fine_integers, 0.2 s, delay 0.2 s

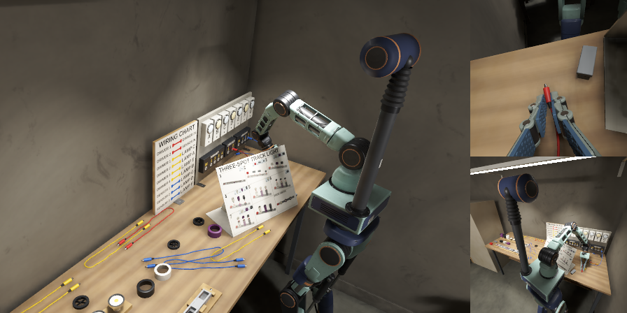R 416 -168 26, -60 -17 -78, -29 96 0, 11. Base. Camera -420 1309 1036, 55 -68 -48, -74 -67 10
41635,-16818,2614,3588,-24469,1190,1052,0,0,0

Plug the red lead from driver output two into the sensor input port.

41594,-16757,10323,3602,-24477,1175,537,7,-1,0
